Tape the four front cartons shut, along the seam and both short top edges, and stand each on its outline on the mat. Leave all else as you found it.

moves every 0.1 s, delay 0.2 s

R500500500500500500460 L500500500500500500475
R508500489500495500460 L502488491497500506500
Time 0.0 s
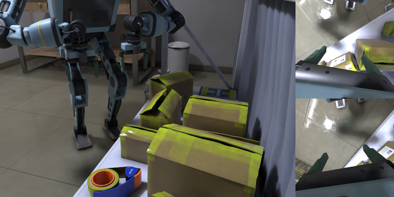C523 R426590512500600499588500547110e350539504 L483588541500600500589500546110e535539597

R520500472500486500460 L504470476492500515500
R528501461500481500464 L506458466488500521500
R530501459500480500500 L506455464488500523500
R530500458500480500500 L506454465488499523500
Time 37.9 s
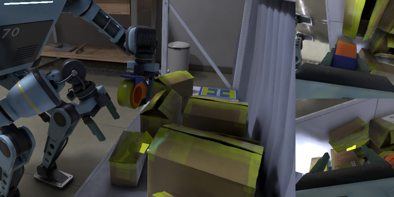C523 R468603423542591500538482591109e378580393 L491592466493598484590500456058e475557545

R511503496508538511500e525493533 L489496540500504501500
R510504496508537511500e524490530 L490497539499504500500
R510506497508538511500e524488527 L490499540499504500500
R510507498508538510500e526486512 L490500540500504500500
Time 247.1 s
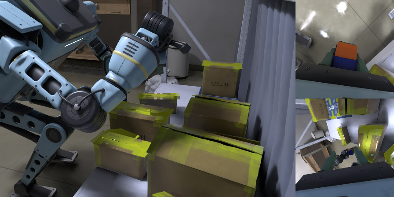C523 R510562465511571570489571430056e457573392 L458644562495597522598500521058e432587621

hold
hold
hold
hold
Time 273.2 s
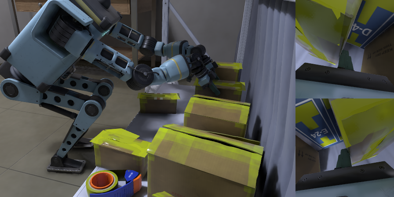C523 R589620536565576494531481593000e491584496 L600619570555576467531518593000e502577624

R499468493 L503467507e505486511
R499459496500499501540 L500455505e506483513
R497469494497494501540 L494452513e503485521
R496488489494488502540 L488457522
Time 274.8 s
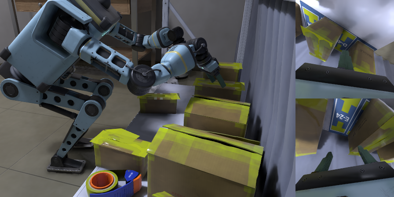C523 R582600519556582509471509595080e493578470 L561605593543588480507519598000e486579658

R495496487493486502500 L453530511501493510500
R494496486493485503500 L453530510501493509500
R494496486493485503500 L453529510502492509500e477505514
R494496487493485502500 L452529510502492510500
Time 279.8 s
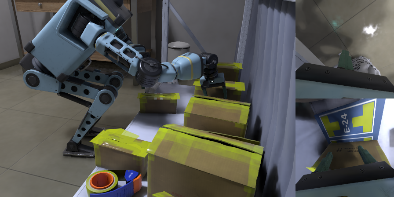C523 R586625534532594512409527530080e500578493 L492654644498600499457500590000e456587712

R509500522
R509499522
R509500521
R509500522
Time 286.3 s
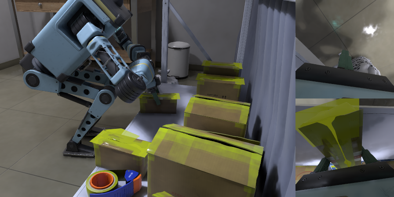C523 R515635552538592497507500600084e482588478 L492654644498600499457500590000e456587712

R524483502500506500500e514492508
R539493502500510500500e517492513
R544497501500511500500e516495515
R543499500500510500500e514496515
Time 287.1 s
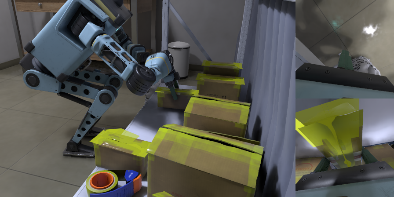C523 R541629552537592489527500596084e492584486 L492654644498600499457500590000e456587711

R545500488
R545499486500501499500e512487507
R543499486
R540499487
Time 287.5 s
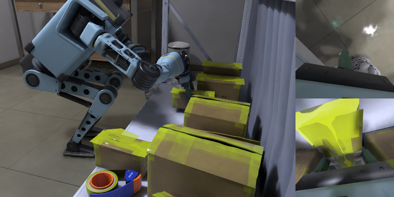C523 R561629547536593488531501595084e497580490 L492654644498600499457500590000e456587712

R539499487
R539499488
R536500492
R530502497
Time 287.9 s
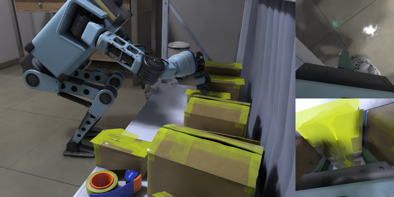C523 R580629541536593488531500595084e502575495 L492654644498600499457500590000e456587712

R521504506
R512507514
R505510512
R500511504500500499500
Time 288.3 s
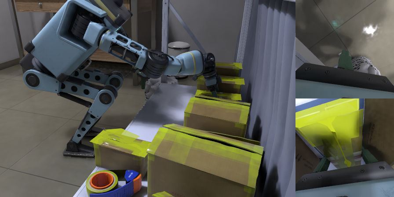C523 R591630542536593488531500595084e507572505 L492654644498600499457500590000e456587711

R499508500
hold
hold
R500500500500500500508
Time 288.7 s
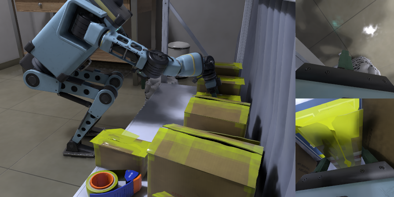C523 R592634544537592488531500595084e507573510 L492654644498600499457500590000e456587711

hold
R500499500
hold
hold
hold
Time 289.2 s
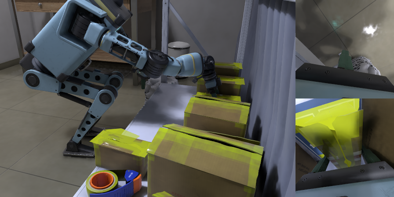C523 R592634544537592488531500595092e507573510 L492654644498600499457500590000e456587712

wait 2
R500498500e502496498
R500488500
R500477500
R500472500
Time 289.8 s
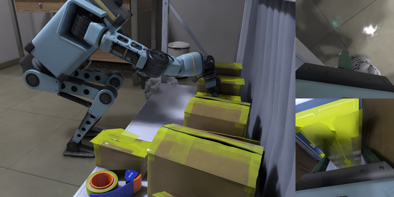C523 R592633544537592488531500595092e508572509 L492654644498600499457500590000e456587712

R500471501
R500472501
R500473500
R501472500
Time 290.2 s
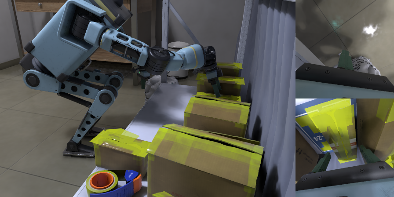C523 R592620544537592488531500595092e509568506 L492654644498600499457500590000e456587712

R500474500e504486496
R500484500
R500495500
hold
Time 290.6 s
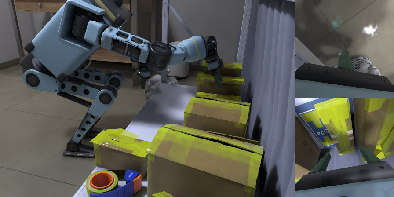C523 R592609544537592488531500595092e511563504 L492654644498600499457500590000e456587712

hold
R477495500501501501500
R454490499501502502500
R446488498501502503500
R444488499501502503500e487507471
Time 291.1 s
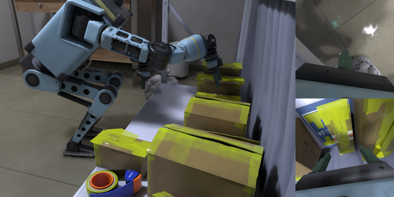C523 R588608544536593488532500595092e510564501 L492654644498600499457500590000e455587711

R442488498501502503500e486505472
R440489495501501504518e485505474
R444492491501500504500e486495470
R449496485501498504500e486483464
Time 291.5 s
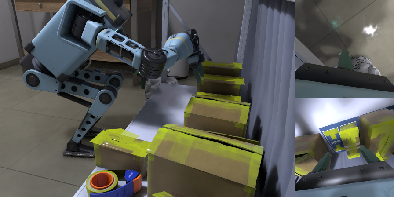C523 R563602543533594488534499594092e503567487 L491654644498600499457500590000e456587712

R455501478501496505500e480486463
R460506472501494505500e473494463
R463511465501492505500e464497459
R465513462501491505500e459495459
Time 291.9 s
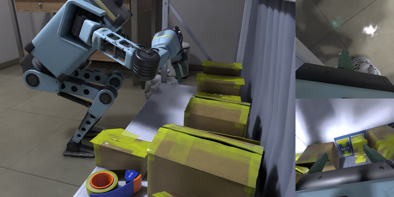C523 R541600537529595491532500595110e496563473 L492654644498600499457500590000e456587712

R478508474501494503500
R492503491
hold
hold
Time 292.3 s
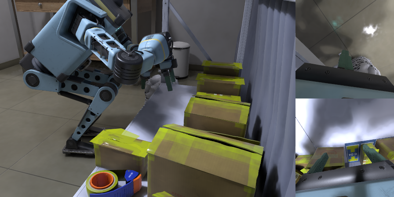C523 R527604523524597495521500598110e481561457 L491654644498600499457500590000e456587711

R500500500
B499498499
B498494497
B497489494
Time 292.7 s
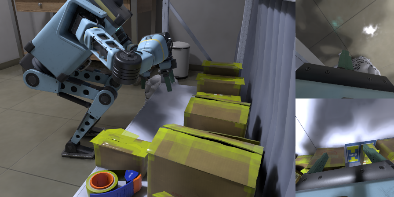C523 R527604523524597495521500598110e481561457 L491654644498600499457500590000e456587712

B496484491
B494480489
B493476488
B492473486
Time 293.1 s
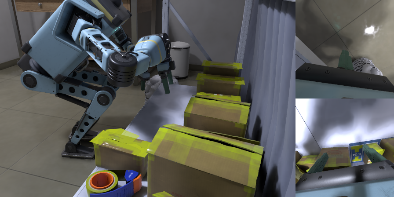C523 R523604515524597494523500597110e477561451 L491654637498600499459500591000e456587706

B491470484
B490468482
B489466482
B489465481
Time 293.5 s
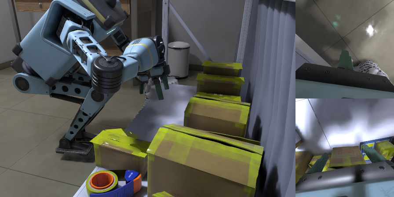C523 R515604497523597493527500596110e467561437 L488654621498600499463500593000e457587692

B489464480
B488463480
B488463481
B489465481
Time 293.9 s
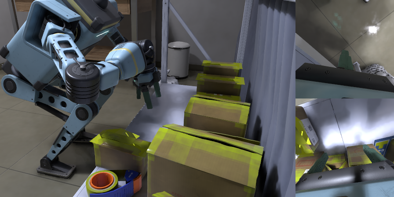C523 R504604475523597492533500594110e451561418 L484654600497600499469500595000e457587674

B490467482
B491469483
B491471485
B492475486
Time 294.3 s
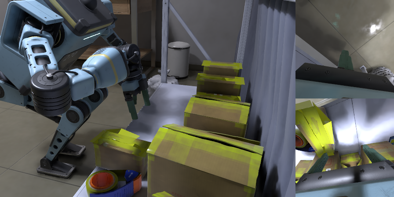C523 R491604454523597491538500592110e435561400 L479654580497600499474500597000e456587655

B493478488
B495482490
B496486493
B497491495
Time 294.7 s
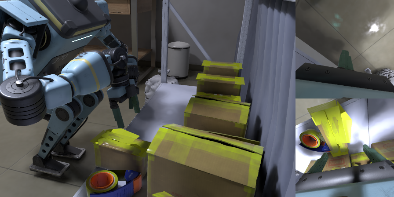C523 R481604440522597490542500591110e423561387 L474654566497600499478500598000e454587641

hold
hold
R502502499
R508514493500500499500
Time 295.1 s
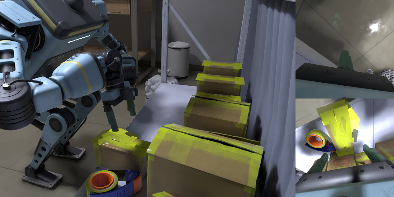C523 R478604436522597490543500590110e418561383 L473654562497600499479500598000e454587636

R515528488499500498500
R519534486
R518533486499499498500
R512530490
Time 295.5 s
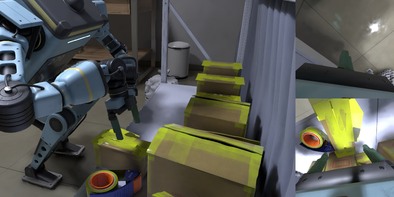C523 R483612432523597489543500590110e417564383 L473654562497600499479500598000e454587636

R506527495
R502526499e499507503
R500523500500500500497
R500514500
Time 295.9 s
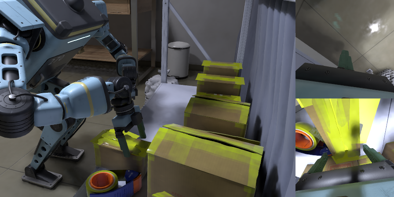C523 R488625429525596489542500591110e416569385 L473654562497600499479500598000e454587636

R500505500500500500496
hold
R500499500500500500497
hold
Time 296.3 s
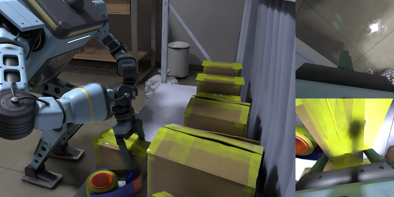C523 R488630429525596489542500591106e416571386 L473654562497600499479500598000e454587636

R500500500500500500497
hold
R500500500500500500497
hold
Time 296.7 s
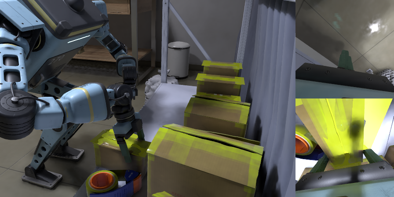C523 R488630429525596489542500591100e416570386 L473654562497600499479500598000e454587636

R500500500500500500497
hold
R500500500500500500497
hold
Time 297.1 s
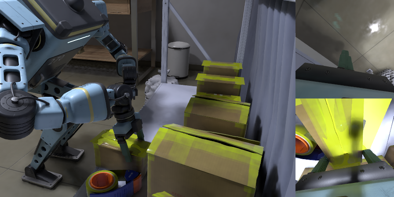C523 R488630429525596489542500591094e416570386 L473654562497600499479500598000e454587636

R500500500500500500497
hold
hold
hold
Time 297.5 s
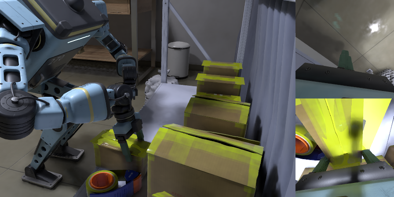C523 R488630429525596489542500591090e416570386 L473654562497600499479500598000e454587636

hold
hold
R499500499
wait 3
R500486500
R500473500
R501467500
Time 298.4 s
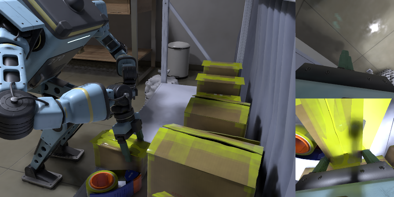C523 R487630429525596489542500591090e416570386 L473654562497600499479500598000e454587636

R501469500
R500468500e505486496
R500469500e505485496
R500469501
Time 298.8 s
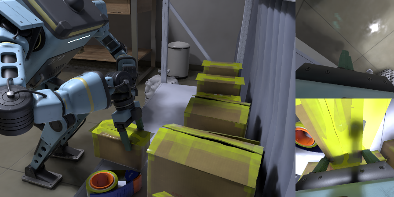C523 R488617428525596488542500591090e417566384 L473654562497600499479500598000e454587636

R500471500
R500482500
hold
hold
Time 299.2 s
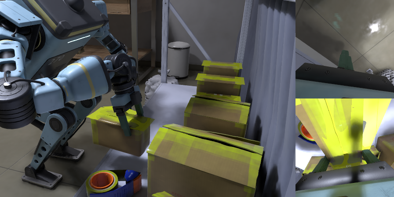C523 R488604429525596488542500591090e418560383 L473654562497600499479500598000e454587636

R501500500
hold
B500501501
B501505502
B503510505
